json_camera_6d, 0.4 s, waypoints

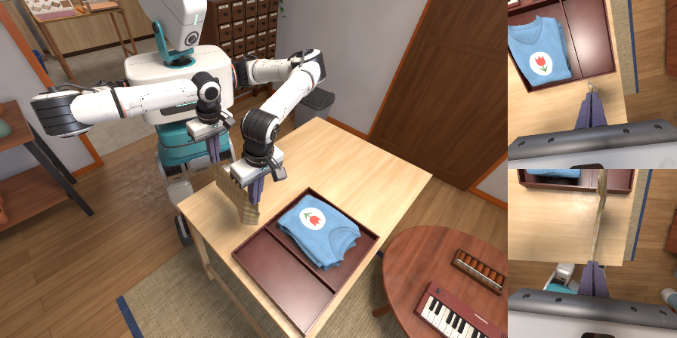R -131 -34 781, -4 66 75, -79 44 -43, 2. L 2 85 667, -5 66 75, -79 44 -44, 2. Base. Camera 1504, 1 -70 -72
{"right": {"position": [-0.131, -0.034, 0.781], "rotation": [0.618, 0.602, -0.506, -0.786, 0.442, -0.433], "gripper": 0.002}, "left": {"position": [0.002, 0.085, 0.667], "rotation": [0.615, 0.608, -0.502, -0.787, 0.437, -0.436], "gripper": 0.002}, "base": [0.000, 0.000, 0.000]}

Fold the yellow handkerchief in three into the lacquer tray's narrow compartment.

{"right": {"position": [-0.113, -0.023, 0.760], "rotation": [0.625, 0.589, -0.512, -0.780, 0.443, -0.442], "gripper": 0.003}, "left": {"position": [0.022, 0.094, 0.647], "rotation": [0.622, 0.589, -0.516, -0.782, 0.439, -0.443], "gripper": 0.000}, "base": [0.000, 0.000, 0.000]}
